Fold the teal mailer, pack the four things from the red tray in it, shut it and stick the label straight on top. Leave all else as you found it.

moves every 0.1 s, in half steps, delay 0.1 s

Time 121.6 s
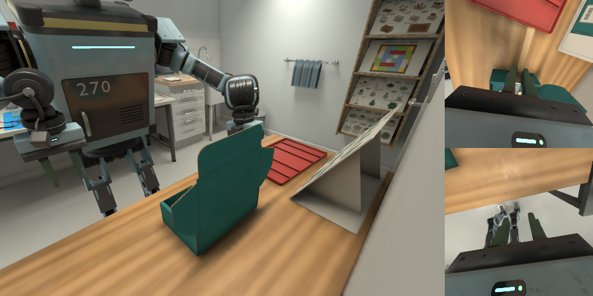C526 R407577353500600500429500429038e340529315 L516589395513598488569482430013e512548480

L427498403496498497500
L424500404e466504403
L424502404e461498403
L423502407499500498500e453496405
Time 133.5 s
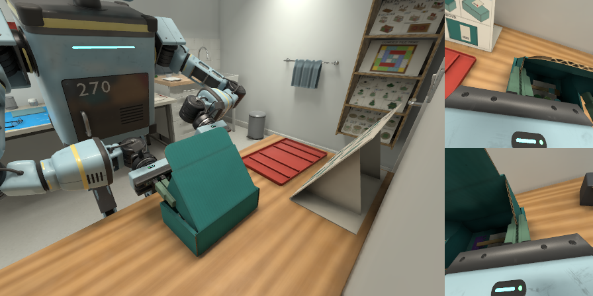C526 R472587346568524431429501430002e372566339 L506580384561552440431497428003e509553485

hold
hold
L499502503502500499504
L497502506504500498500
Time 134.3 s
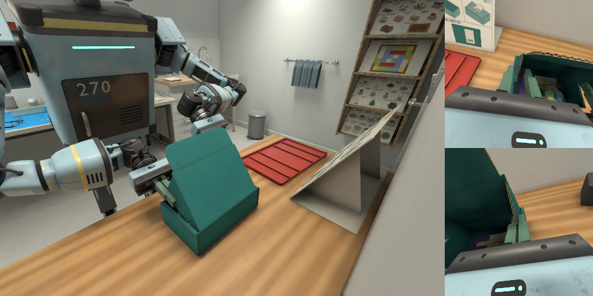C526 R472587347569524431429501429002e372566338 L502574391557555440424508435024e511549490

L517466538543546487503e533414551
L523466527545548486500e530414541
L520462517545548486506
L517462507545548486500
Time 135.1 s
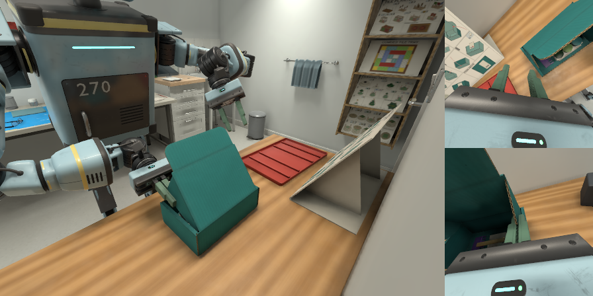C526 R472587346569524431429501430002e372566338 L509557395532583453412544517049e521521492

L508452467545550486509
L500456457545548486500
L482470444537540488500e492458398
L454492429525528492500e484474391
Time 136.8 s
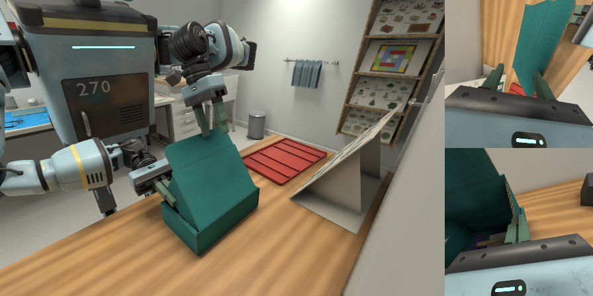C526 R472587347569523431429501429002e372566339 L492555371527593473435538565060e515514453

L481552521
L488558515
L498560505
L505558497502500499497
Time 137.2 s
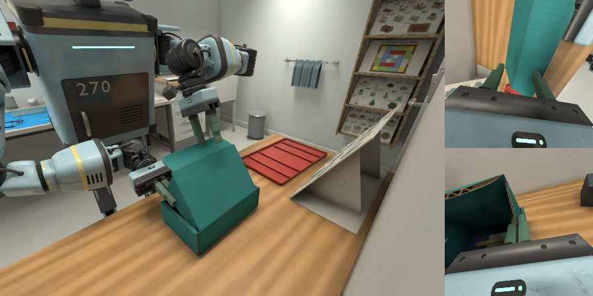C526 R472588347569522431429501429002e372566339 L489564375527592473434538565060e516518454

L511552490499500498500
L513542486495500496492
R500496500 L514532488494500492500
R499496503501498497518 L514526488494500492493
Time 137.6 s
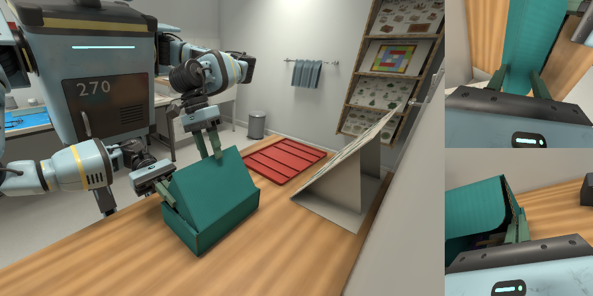C526 R472588346568524431429500430002e372566339 L491574373528591471435541564049e515524455

R499496503502500499500 L514520488493500490500
R497496504503502501500 L513520486491500491492
R497500504 L513516486490500489500
R495496507 L512516489491500491500
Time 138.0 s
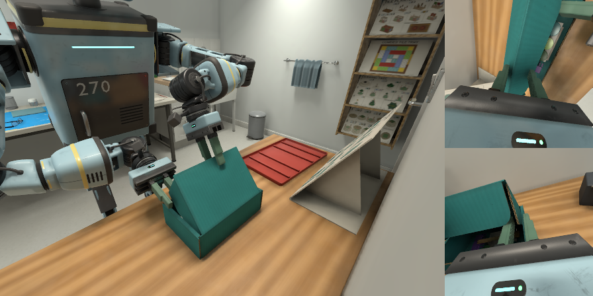C526 R471587347567525431428501430020e372566339 L493577370534587465438549562037e514526455

R480492522 L508512494495500494500
R465484536
R457480547e488510504 L504508498
R455482544503500501500e488508504
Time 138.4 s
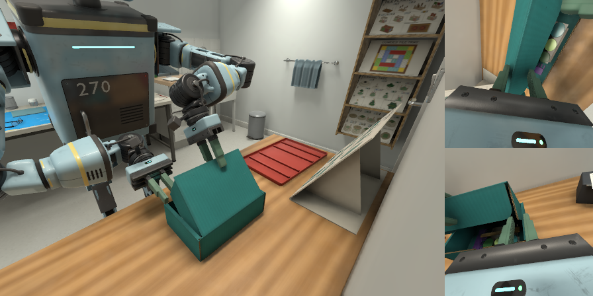C526 R466585352568525431428501430020e370567340 L494578369537585462441553561036e514527455

R452494516514500513500e478500491
R451502487524500526500e465486475 Le502494499
R451504476531500529500e461478468
R454504476530500527500
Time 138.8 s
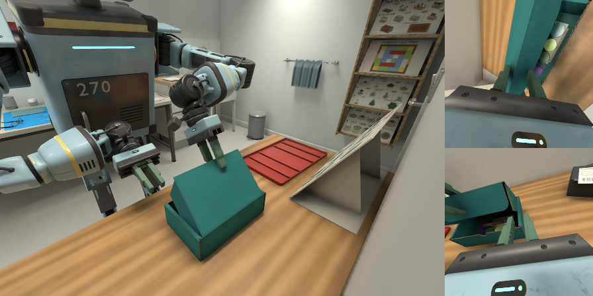C526 R456584354564541435428501430020e364565336 L494578369537585462441553560036e515526455

R471504488519500519500
R489502497
hold
hold
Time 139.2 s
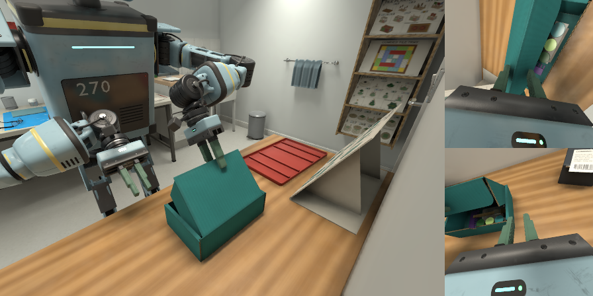C526 R450584352558555441428501430020e361564334 L494578369537585462441553560036e515526455

hold
R502500499
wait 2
R482498500519498519500 L498516505492502493497
R461494502538498539504 L495530512483506484505
R446488510546498546500e503476480 L492536515481506481500
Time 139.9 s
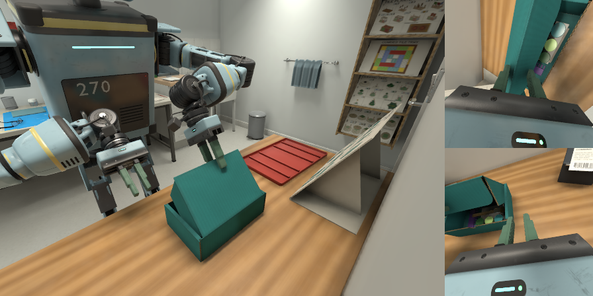C526 R449584352556561444428501430020e361563333 L494579369539583460442556559035e515527456

R445486519547498548511e510478484 L493534513483502484508
R440482527547498548500e515472481 L494532510485500485500
R435480536549498547509e515456472 L495530507486500487500
R432480542548498549500e513442464 L495528507488500490500
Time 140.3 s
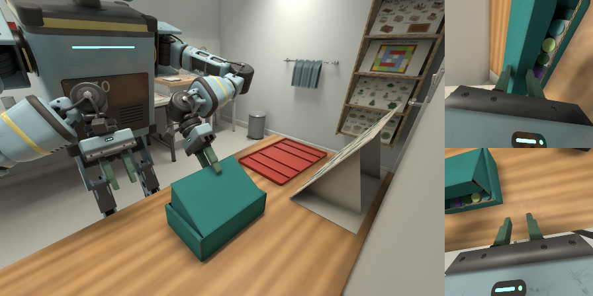C526 R435580357526593475429501429038e363556327 L492586372548570448453571552032e514535459

R434476543544500547500e508440467 L497520504491500491500
R458484528529500530500e503462480 L499514503
R483494511e500486491
R496500502
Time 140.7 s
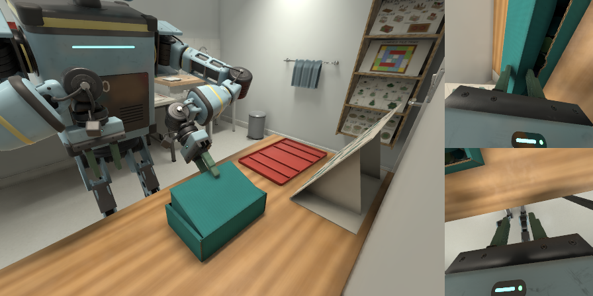C526 R425577364501600500429501429040e364547323 L491589373552565444456576548032e513537460

L502502499
L502502499501498502510
L498502501513498511509
L496502505522500520509
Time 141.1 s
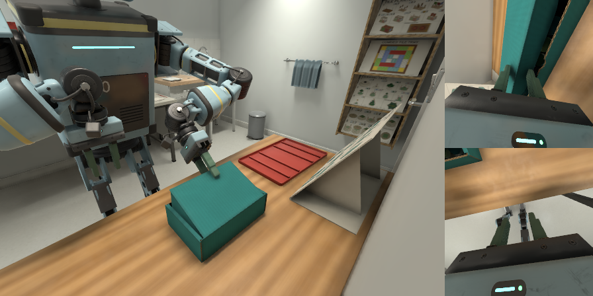C526 R424577364501600500429500429040e364547322 L491590373551566445455575549043e513537460

L494502505526500525500
L494504505529500526518
L492500506530500527500
L492502506526498525500
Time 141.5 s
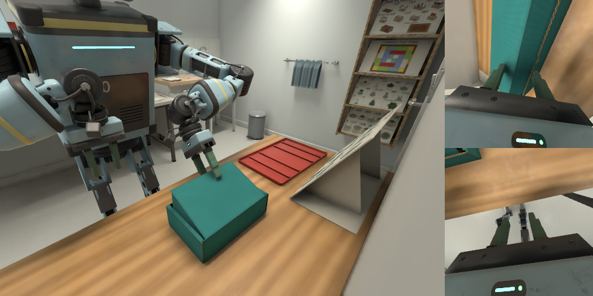C526 R425577364501600500429500429040e364547323 L489590375537584460443554562062e514532458

L494512505515498517500e500490491
L495522507e499502498
L497528506
L497532506
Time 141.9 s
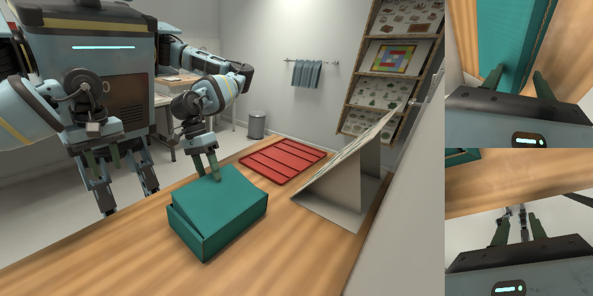C526 R424577364501600500429500429040e364547323 L488593376529591469438542566062e514532457

L497532504502500499500
L499530503
L501526502
L501524502
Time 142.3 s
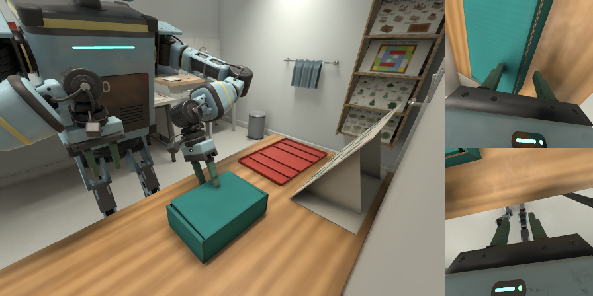C526 R424577364501600500429500429040e364547322 L487599376529591469438542566062e513535457

L500518500
L500510500
hold
hold
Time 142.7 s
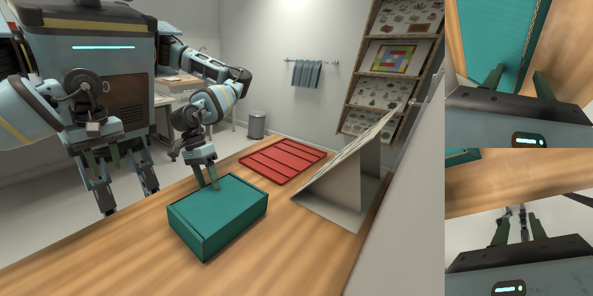C526 R424576364501600500429500429040e364547323 L488601376530590469438543566063e512536457

R508498458477486507497e518454482 L502468499
R512496419453470513500e534410469 L506432499502494504494
R516490404443466516500e538392469 L518414500500474509500
R514494409444466518496e539398480 L524430508500452518491
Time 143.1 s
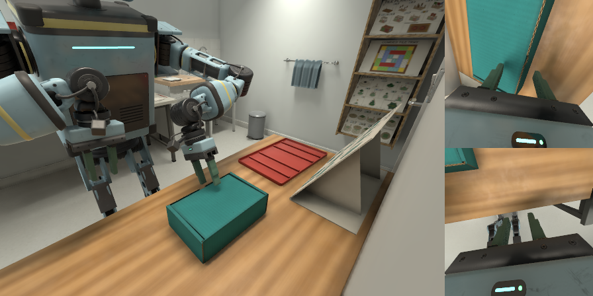C526 R426576353496597478440480422037e369533318 L489592376530591470435542563056e514531457

R515494411443464516500e539400489 L528450510499436521500
R514494414443464516500e537404497 L528466510502430521495
R513494417445464515500e539410505 L528476510502430521500
R512494415443464516496e542418512 L528476510500430522495
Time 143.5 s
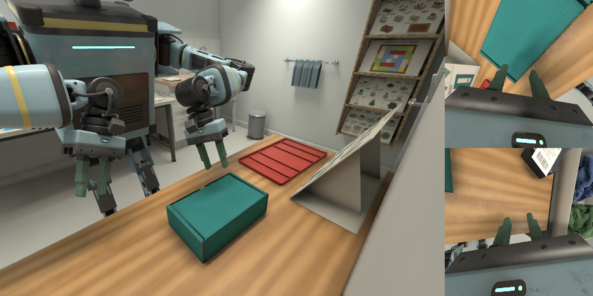C526 R430575334497578438465441427033e377512317 L495582378526595484408529526046e514529456

R512496415443466516500e536446513 L527480513500430522500
R514494414445466515500e523472510 L529476512499430521495
R513500412445464515500e518490509 L529476512499430521500
R513510412445464515497e514506506 L528476510500430522494
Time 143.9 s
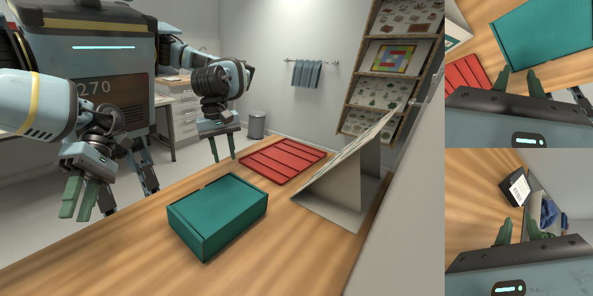C526 R433573315509546412489412453029e383504319 L501577381515599495404514475036e514530457

R512546427455470512500e499560498 L531476511500432522500
R508578446466478508500e482602496 L529478512501436520500
R501564472482488505500e483580498 L517488507502460512500
R498526492e491532500 L505494502500486504500
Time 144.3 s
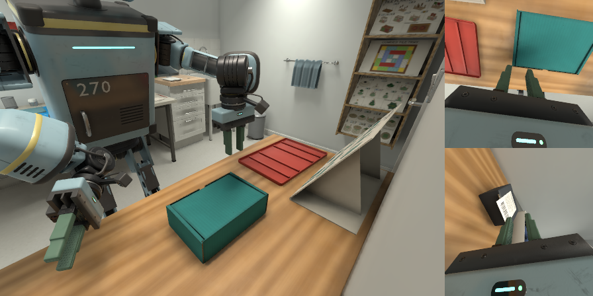C526 R435581301523520405503402480026e382515319 L506573383502600500423501436030e515530459

R499508503500500500500
R499502503
R499506498
R502526486e485528497
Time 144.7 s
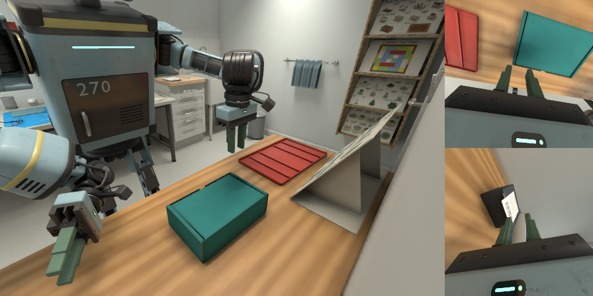C526 R435584300525517405504401483026e382518319 L507572384500600500427500431030e515529459

R504546473e472552499
R504546464e470552499
R505530461e473538500
R507522465e474530498
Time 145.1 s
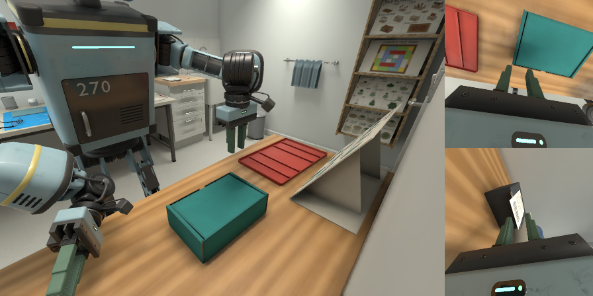C526 R436592294524517405504402483026e376528319 L507572383500600500427500432030e515529459

R508512467e479522498
R505504479e486512498
R502500490500500500489
R502498499
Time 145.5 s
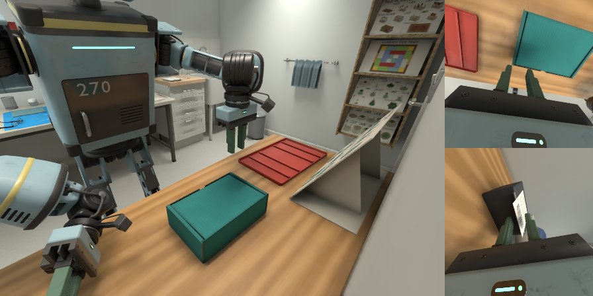C526 R437594288524517405504402483026e373531318 L507572384500600500427500432030e515529459

R501498502500500500474e490506498
R501498502e487512500
R498504501e489512501
Re494510501
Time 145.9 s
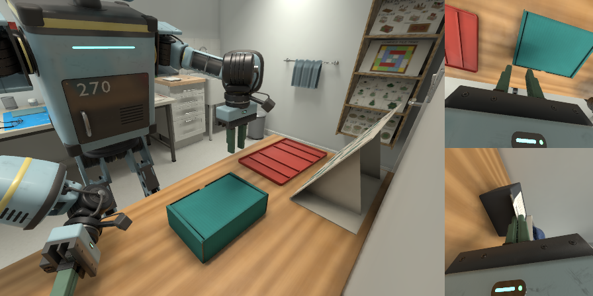C526 R438593288524516404504401484000e371533319 L507572384500600500427500432030e515529459

hold
hold
hold
R497484506
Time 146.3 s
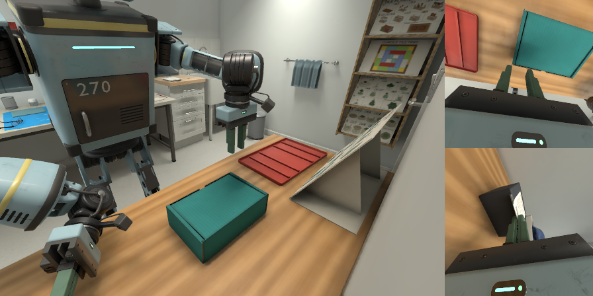C526 R438593288524515404503401485000e371533319 L507572384500600500427500432030e515530459

R495460512
R495440516
R497442511e487462489
R500462504
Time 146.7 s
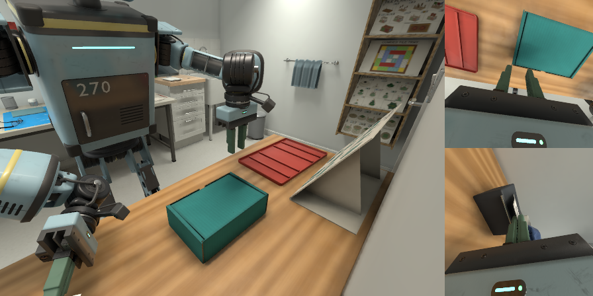C526 R437584290525517405504402483000e368527316 L507572384500600500427500432030e515530459

hold
R500502500
hold
hold
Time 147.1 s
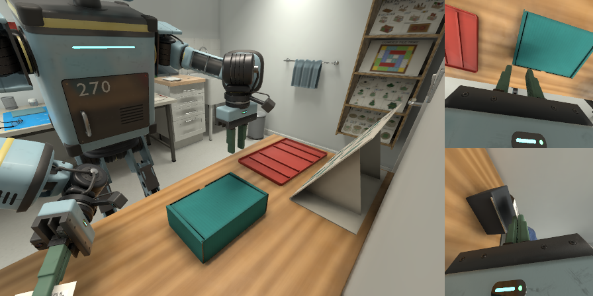C526 R437581291524517405504402483000e368526316 L507572384500600500427500432030e515530459

hold
R530492541500492500500 L505500484
R561484583500482500500e549502513 L511500469
R574480604499480498500e565502521 L512502462
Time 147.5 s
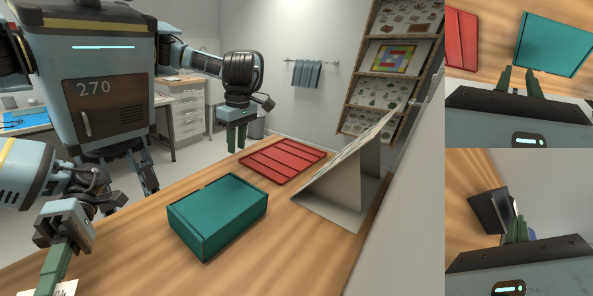C526 R439580294526517405504402483000e369526316 L507572382500600500427500432030e515529458

R573480602499480498500e566504524 L512504462
R575478601499478498500e567504529 L507502461
R574480599498478501500e568506532 L503506462
R574478599497480499500e568504537 L502504461
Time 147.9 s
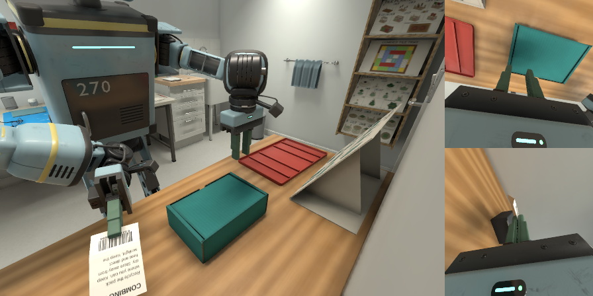C526 R457576319543516411506401485000e387527323 L509572373500600500427500432030e511528448

R572480600499480498500e568504541 L500508462
R573480602499478498500e566500545 L496506462
R575480601497478499500e563500548 L492510463
R575484601499478498500e562502554 L492508463
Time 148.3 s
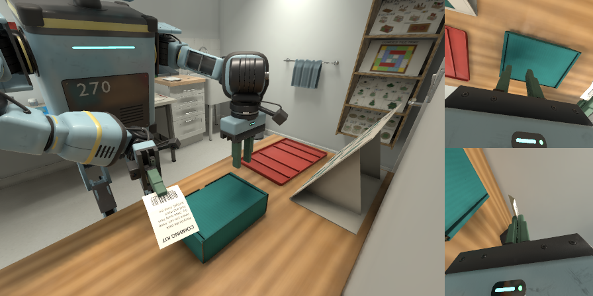C526 R470572338554515417508401487000e398528330 L509574366500600500427500432030e508527442

R570498597500480500500e558508556 L491510464
R556536579500484500500 L488510463
R541566558500488500500 L487512466
R520552530 L493506479
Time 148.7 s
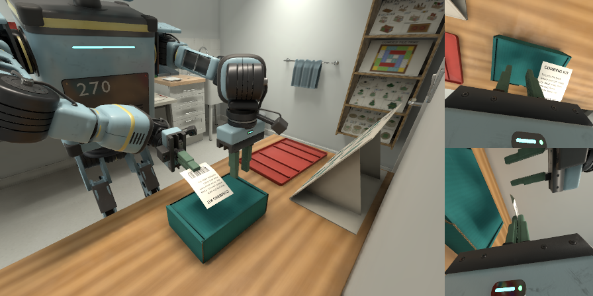C526 R486575360566514426509401489000e411534345 L507576357500600500427500432030e502527433

R505520509 L498502492
R500502500500498500500
hold
hold
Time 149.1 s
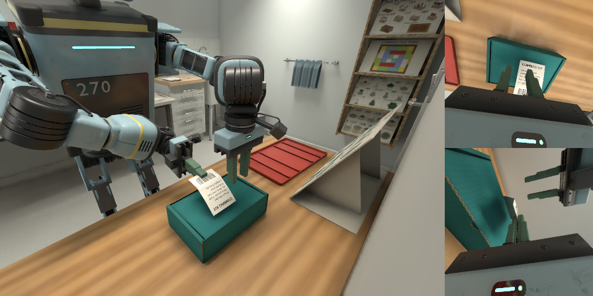C526 R487579362568514428509401489000e411535346 L506577355500600500427500432030e501526432

hold
R501506497 L488518490
R501514497 L476534479
R501518497 L470544473
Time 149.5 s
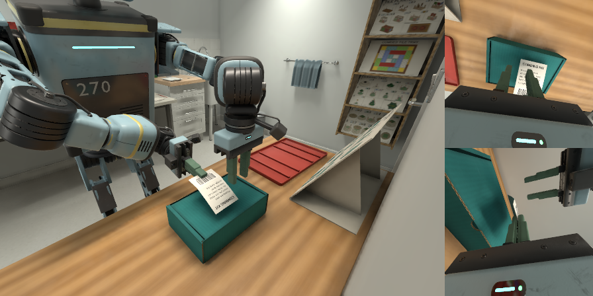C526 R488580362568514428509401489000e411536346 L505579354500600500427500432030e499528430

R501516497 L473540474
R500520500 L478538480
R498524501 L486534487
R498526501e503510510 L494528492
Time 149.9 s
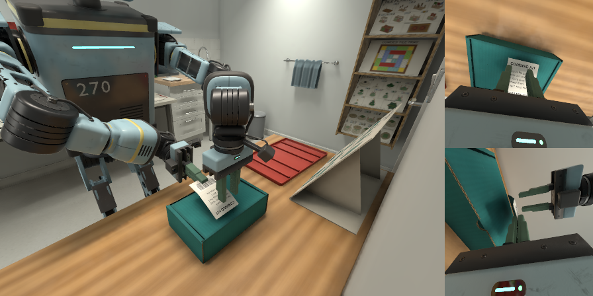C526 R488584361568514428509401489000e411539347 L500588349500600500427500432030e493531426

R499528503503500501500 L495522496
R497530506512500510500 L499520498
R493528508519500519500 L500522500
R494516505515500515500 L500520500
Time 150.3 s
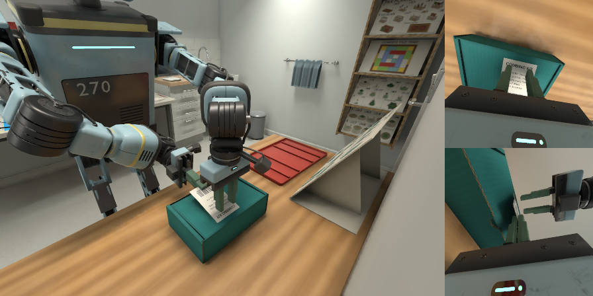C526 R487590362567521429514402484000e410540348 L499593348500600500427500432030e492533425

L498520501
L500518500
L500518500
R500500500
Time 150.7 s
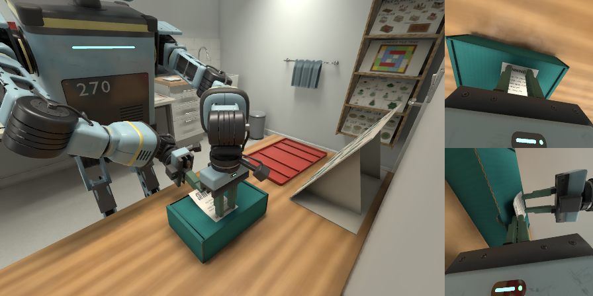C526 R486592363566527430519404480000e410540347 L499597348500600500427500432030e491535425

L500510500
hold
hold
R502494499500500500512
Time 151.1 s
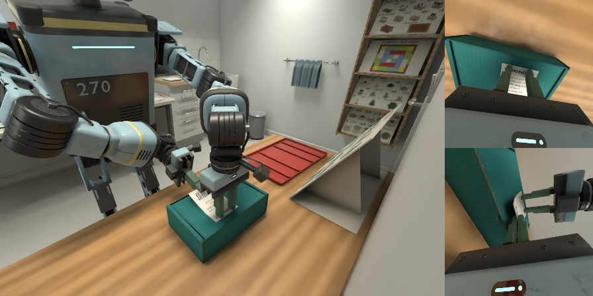C526 R486592363566527430518404480000e410540347 L499597348500600500427500432030e491535425

R502490499
R502490499
R498496501
R489494510
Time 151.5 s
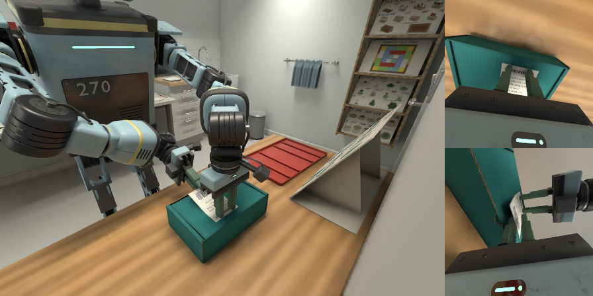C526 R486590363566527430519404480012e410539347 L499597348500600500427500432030e491535425

R481490519
R475488526e504496503
R475488526 L498506501
R479490524 L497492504
